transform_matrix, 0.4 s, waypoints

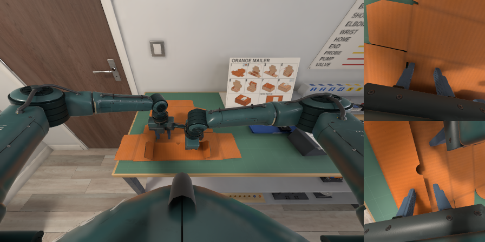R 436 -28 889, 28 10 -96, 96 0 28, 39. L 490 93 865, 1 0 -100, 1 -100 0, 43. Base. Head 0 45. Camera 108 0 1355, 71 0 -70, 0 -100 0
right matrix: -0.029 0.960 0.278 0.436 0.995 0.002 0.098 -0.028 0.094 0.280 -0.955 0.889; gripper: 0.039
left matrix: 1.000 0.007 0.005 0.490 0.007 -1.000 0.001 0.093 0.005 -0.001 -1.000 0.865; gripper: 0.043
base: 0.000 0.000 0.000
head: 0.001 0.785

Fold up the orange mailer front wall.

right matrix: -0.031 0.955 0.294 0.396 0.995 0.001 0.099 -0.028 0.094 0.296 -0.951 0.919; gripper: 0.040
left matrix: 1.000 0.000 -0.010 0.488 0.000 -1.000 0.007 0.093 -0.010 -0.007 -1.000 0.857; gripper: 0.044
